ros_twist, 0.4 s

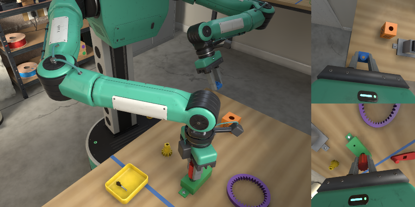R 744 -224 67, 1 0 -100, 94 -33 0, 25. L 506 117 77, 49 9 -86, 18 -98 0, 29. Base. Camera 1026 -559 630, -63 47 -62, 59 81 0

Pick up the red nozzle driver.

right_twist: {linear: {x: -0.015, y: 0.017, z: 0.175}, angular: {x: 0.00, y: 0.00, z: 0.25}}
right_gripper: {position: 0.000}
left_twist: {linear: {x: 0.000, y: 0.000, z: 0.000}, angular: {x: 0.00, y: 0.00, z: 0.00}}
left_gripper: {position: 0.019}
cmd_vel: {linear: {x: 0.000, y: 0.000}, angular: {z: 0.000}}
